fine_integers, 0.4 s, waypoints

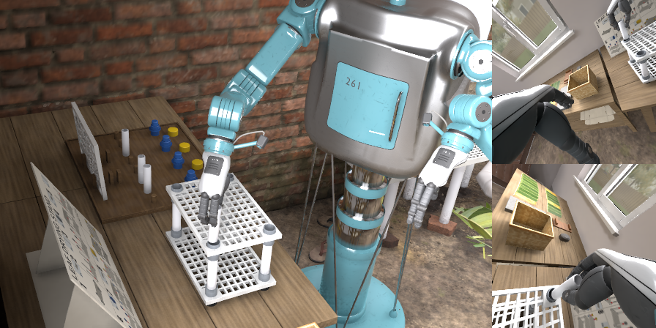R 641 -90 250, -1 0 -100, 94 33 -1, 13, tips 15 31 124, 21 63 125, 4 57 125. L 387 272 310, 0 0 -100, -100 0 0, 96, tips 15 12 123, 21 -106 124, 4 -106 125. Base. Camera 1481 524 1037, -71 -46 -53, -58 81 7
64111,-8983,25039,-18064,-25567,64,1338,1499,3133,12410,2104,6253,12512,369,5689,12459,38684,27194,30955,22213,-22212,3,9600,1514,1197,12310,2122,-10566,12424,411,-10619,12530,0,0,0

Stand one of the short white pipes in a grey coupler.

64116,-9077,24122,-18033,-25528,-145,41,1538,3606,12308,2071,5856,12410,378,5582,12461,38680,27186,30961,22214,-22214,1,9600,1512,1197,12310,2122,-10566,12424,411,-10619,12530,-3,-8,0
